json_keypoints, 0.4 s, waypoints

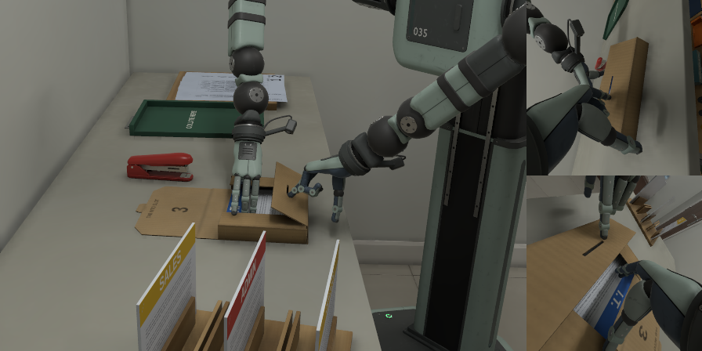R 477 -138 26, -5 -7 -100, 68 73 -8, 81, tips -14 -23 90, 18 92 103, 3 94 105, -15 123 80. L 436 -7 52, 28 -10 -96, -16 98 -15, 62, tips 13 10 103, 11 -93 102, 5 -37 63, -8 -33 55. Base. Camera 1254 786 579, -61 -70 -38, -76 65 3
{"right": {"points": [482.3, -129.7, 145.2, 442.5, -174.4, 29.6, 511.2, -101.3, 21.6], "thumb": [-14.0, -22.7, 90.0], "index": [17.9, 92.4, 102.9], "middle": [3.3, 94.0, 105.3], "ring": [-14.6, 123.2, 79.6]}, "left": {"points": [403.3, 4.7, 167.2, 430.0, 32.9, 46.4, 442.9, -47.2, 58.5], "thumb": [13.0, 10.0, 102.9], "index": [11.0, -92.5, 102.1], "middle": [5.3, -36.9, 62.7], "ring": [-8.3, -33.4, 55.5]}, "base": [0.0, 0.0, 0.000]}

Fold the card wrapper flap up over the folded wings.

{"right": {"points": [483.6, -129.7, 140.5, 442.4, -175.5, 26.0, 510.5, -102.8, 16.1], "thumb": [-14.1, -22.1, 90.4], "index": [18.1, 93.2, 102.2], "middle": [2.6, 93.8, 106.2], "ring": [-14.5, 122.6, 80.3]}, "left": {"points": [377.3, -12.1, 154.0, 403.8, 16.0, 33.5, 416.4, -62.3, 44.7], "thumb": [13.1, 10.1, 102.8], "index": [14.1, -87.3, 104.1], "middle": [5.3, -36.9, 63.0], "ring": [-8.5, -34.0, 56.1]}, "base": [-0.1, -0.1, 0.001]}
